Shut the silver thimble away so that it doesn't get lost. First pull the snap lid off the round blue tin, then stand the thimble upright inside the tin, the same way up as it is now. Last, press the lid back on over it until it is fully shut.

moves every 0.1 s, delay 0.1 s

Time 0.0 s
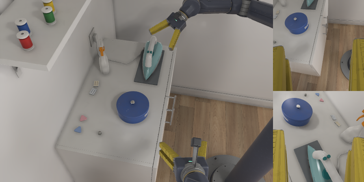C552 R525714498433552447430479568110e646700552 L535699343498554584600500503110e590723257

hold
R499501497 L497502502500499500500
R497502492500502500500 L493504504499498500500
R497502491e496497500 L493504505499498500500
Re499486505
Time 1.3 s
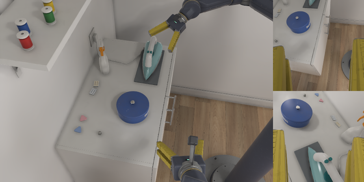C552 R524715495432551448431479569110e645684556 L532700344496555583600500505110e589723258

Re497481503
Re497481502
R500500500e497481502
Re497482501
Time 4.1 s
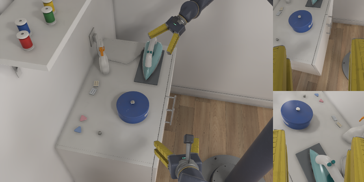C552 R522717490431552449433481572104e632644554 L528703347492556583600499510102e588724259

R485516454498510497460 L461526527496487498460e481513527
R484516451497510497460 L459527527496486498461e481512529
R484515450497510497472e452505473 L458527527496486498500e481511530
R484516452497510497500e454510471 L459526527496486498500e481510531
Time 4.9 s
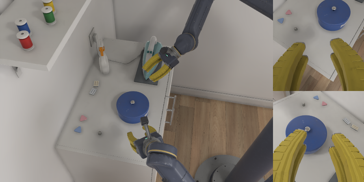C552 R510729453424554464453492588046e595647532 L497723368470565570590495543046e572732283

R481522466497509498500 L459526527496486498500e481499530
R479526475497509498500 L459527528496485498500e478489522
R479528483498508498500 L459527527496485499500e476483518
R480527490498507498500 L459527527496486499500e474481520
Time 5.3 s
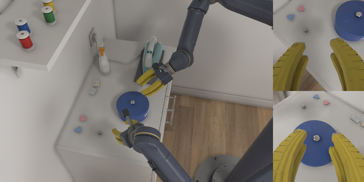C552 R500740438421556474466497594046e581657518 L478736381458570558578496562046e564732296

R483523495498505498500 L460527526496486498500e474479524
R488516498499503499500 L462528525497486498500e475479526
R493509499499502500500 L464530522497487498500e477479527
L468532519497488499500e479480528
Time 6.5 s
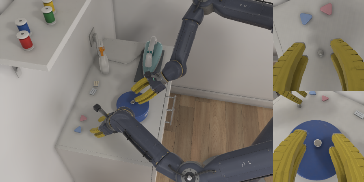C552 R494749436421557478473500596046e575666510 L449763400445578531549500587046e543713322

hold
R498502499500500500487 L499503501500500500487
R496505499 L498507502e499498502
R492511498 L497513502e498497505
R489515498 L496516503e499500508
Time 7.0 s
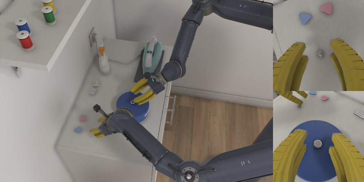C552 R493751435421557478473500596046e575667510 L448765400445578531549500587046e543713322

R488516497 L495519503
R489515497 L495520503
R491512498 L496515502
R494508499 L498509502
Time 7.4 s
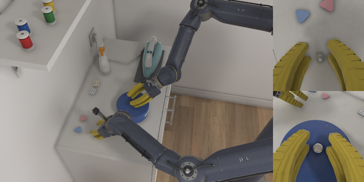C552 R488757434421557478473500596034e573672506 L446773401445578531549500587034e543714327

L499504501
hold
L500500500
R500500500500500500482 L500499500500500500476
hold
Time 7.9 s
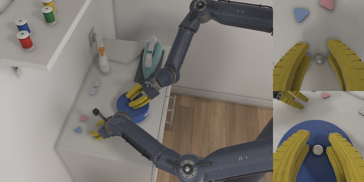C552 R487758434421557478473500596034e572674505 L446775402445578531549500587034e544715329

L500500500
hold
hold
hold
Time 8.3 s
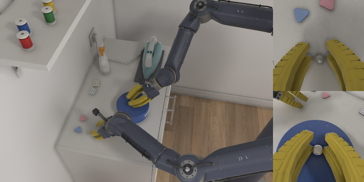C552 R487758434421557478473500596020e572674505 L446775402445578531549500587029e544715329

hold
hold
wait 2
R499499500 L500498500
R499497500 L500495500
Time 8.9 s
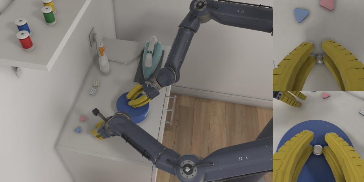C552 R487758434421557478473500596019e572674505 L446775402445578531549500587013e544715329

R500491500 L500488500
R502485501 L500480500
R506483506 L500470500
R511482512 L500464500
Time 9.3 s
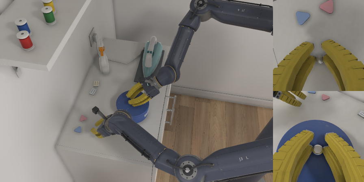C552 R487755434421557478473500596019e572671505 L446770402445578531549500587013e543713327

R518483521 L504463504
R525487527 L508466508500501499500
R530491533 L515475515500503499500
R533493536 L522482523500504500500
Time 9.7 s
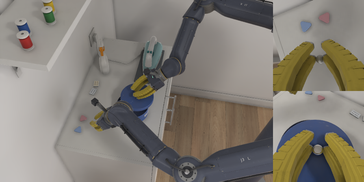C552 R493749440421557478473500596019e578665515 L447757403445578531549500587013e540706323

R534494538 L530492531500505500500e498496501
R534495537 L535497535500505500500e497494503
R530496532e535501533 L538500537500506500500e498497507
R524496526e532504527 L538501538500506499500
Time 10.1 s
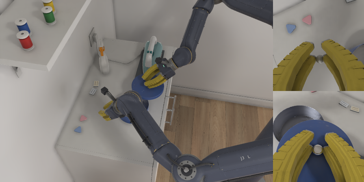C552 R508746457421557478473500596019e592663531 L459751415447578534555501584013e539704323

R517498518e523503519 L538501538500506499500
R511499512e514500511 L537500537500505500500e498499514
R505499506e506499505 L533500532500505500500e496493513
Re501499501 L527500527500504499500e497494512
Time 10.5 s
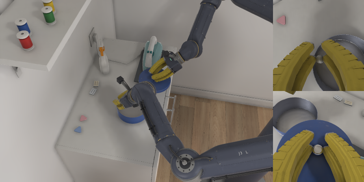C552 R516745465421557478473500596019e602664539 L475751430450578538561501579013e538704328

L519500519500503499500e499498509
L513500513e500500506
R500500500 L505500505500501500500
L501500501
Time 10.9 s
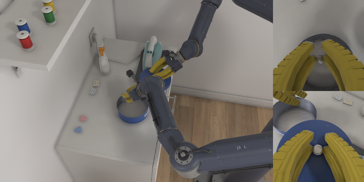C552 R517745466421557478473500596019e603664540 L484751439452578540565500576013e538703332

hold
L500500500
L500501500
L500506500
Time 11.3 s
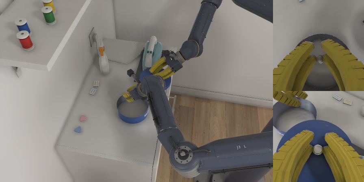C552 R517745466421557478473500596019e603664540 L484751439452578541565500576013e538703333

L500513500
L500524500
L500532499
L500537499
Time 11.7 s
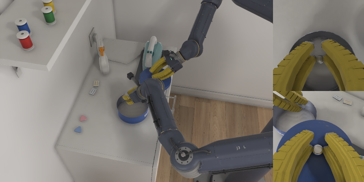C552 R517745466421557478473500596019e603664540 L484758439452578540565500576013e539706333

L500536500
L501530500
L500522500
L500512499
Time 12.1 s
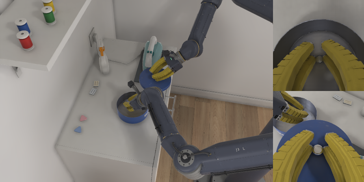C552 R517745466421557478473500596019e603664539 L485770439452578541565500576013e543714335

L500506500500500500521
L500502500
hold
L500501500
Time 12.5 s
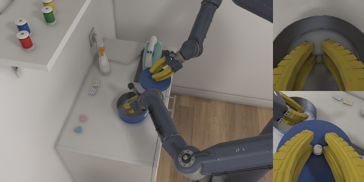C552 R517745466421557478473500596019e603664540 L484774439452578541565500576013e544716335

hold
hold
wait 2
L500497500
L500493500
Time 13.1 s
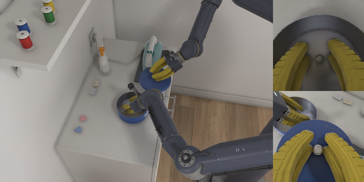C552 R517745466421557478473500596019e603664540 L484774439452578541565500576035e544716336

L501486498
L503478497
L506469494501501500500
L509462491501501500540
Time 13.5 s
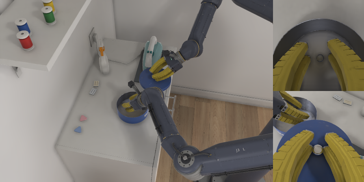C552 R517745466421557478473500596019e603664540 L485770439452578541565500576035e543713334

R499500498 L512461484501503501540
R496500495 L515463478502505502540
R489501488 L519469469504508503540
R483502481 L522474464506510504540
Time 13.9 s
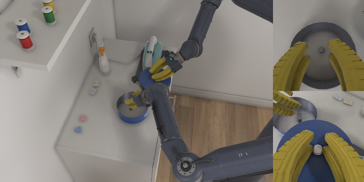C552 R516745465421557478473500596019e602664539 L490753432452576544568500574044e540706323

R475503473 L523477460507511505540e514495438
R469502467 L523478459507511505540
R466503462 L523478458507512505500
R466504462 L523479460507512505500
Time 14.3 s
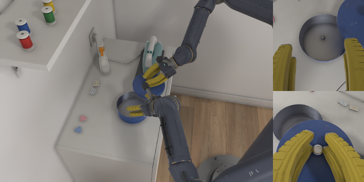C552 R506746455421557478473500596019e591665529 L499742416454568557578499563097e545704298

R467505463 L521481464507511505500
R469505466 L518485470506509504500
R475507473 L512489478504506503500
R482508481 L508493486502504501500
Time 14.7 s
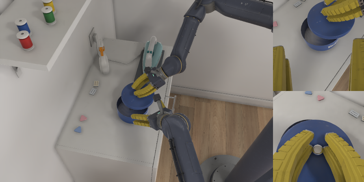C552 R494748441421557478473500596019e577667514 L507735403459560568585500552110e554701277

R491508490
R496506496
R499503499 L500500500
hold
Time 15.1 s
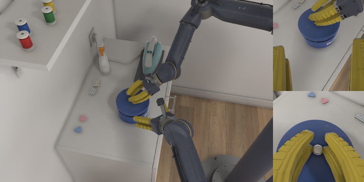C552 R487751434421557478473500596019e573670507 L510732398461558572588500548110e557699272

hold
hold
R500504500
R500508500
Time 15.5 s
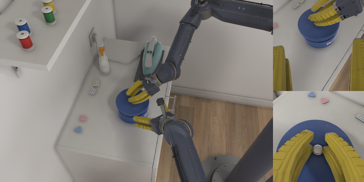C552 R487751434421557478473500596019e573670507 L510732398461558572588500548110e557699272

R500512500
R500513500
R501513500
R500512500
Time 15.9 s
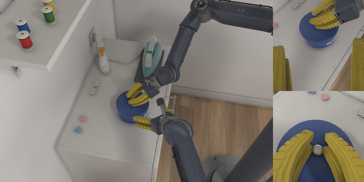C552 R487757434421557478473500596019e573674507 L510732398461558572588500548110e557699272

R500511500
R500511500
hold
R501508500
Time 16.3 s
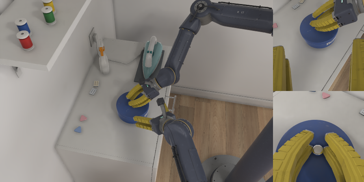C552 R487759434421557478473500596020e574677506 L510732398461558572588500548110e557699272

R501504500
R501501500
R501501500
hold
